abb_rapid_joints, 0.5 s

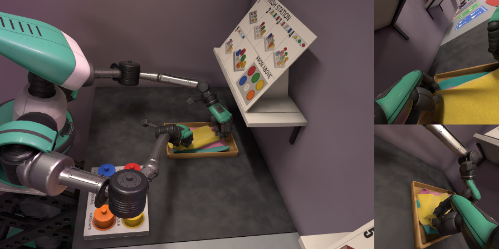R joints 103 27 -101 101 -116 36 -148, 532 97 824, 10 15 -98, 55 81 18, 0, tips 16 43 122, 21 58 125, 4 57 124, -12 54 122, -28 55 109. L joints 86 33 -68 57 104 -51 -46, 720 146 826, 14 -18 -97, -56 79 -23, 0, tips 16 -42 122, 22 -57 126, 5 -57 124, -13 -51 122, -28 -53 109. Torso joints 158. Base. Camera 386 -817 1694, 14 76 -64, 99 -11 10
T_ROB_R: MoveAbsJ [103.3,27.1,-100.6,100.9,-115.5,35.7,-148.2], vmax, fine, tool0;
T_ROB_R: g_MoveTo 0.0;
T_ROB_R: Set_thumb [16.1,43.1,121.8];
T_ROB_R: Set_index [20.6,57.9,125.3];
T_ROB_R: Set_middle [4.3,57.5,124.4];
T_ROB_R: Set_ring [-12.4,53.9,121.7];
T_ROB_R: Set_little [-27.9,55.1,109.4];
T_ROB_L: MoveAbsJ [85.7,33.5,-68.4,56.7,104.3,-51.0,-46.4], vmax, fine, tool0;
T_ROB_L: g_MoveTo 0.0;
T_ROB_L: Set_thumb [16.2,-42.3,121.9];
T_ROB_L: Set_index [21.5,-56.5,125.6];
T_ROB_L: Set_middle [4.6,-57.2,124.3];
T_ROB_L: Set_ring [-12.6,-51.2,121.9];
T_ROB_L: Set_little [-27.7,-53.0,109.2];
Set_torso [158.0];
Set_base [0.0,0.0,0.0];

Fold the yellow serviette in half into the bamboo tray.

T_ROB_R: MoveAbsJ [104.1,25.1,-99.1,100.4,-116.7,36.8,-145.7], vmax, fine, tool0;
T_ROB_R: g_MoveTo 0.4;
T_ROB_R: Set_thumb [17.3,55.1,116.4];
T_ROB_R: Set_index [20.1,46.5,121.0];
T_ROB_R: Set_middle [4.5,53.3,122.6];
T_ROB_R: Set_ring [-12.3,52.8,121.2];
T_ROB_R: Set_little [-27.7,55.9,109.4];
T_ROB_L: MoveAbsJ [85.3,36.4,-67.2,58.6,109.4,-49.4,-49.9], vmax, fine, tool0;
T_ROB_L: Set_thumb [17.1,-55.3,115.8];
T_ROB_L: Set_index [20.3,-43.8,120.5];
T_ROB_L: Set_middle [4.7,-52.9,122.3];
T_ROB_L: Set_ring [-12.6,-51.0,121.8];
T_ROB_L: Set_little [-27.6,-52.9,109.2];
Set_base [0.1,0.0,0.0];
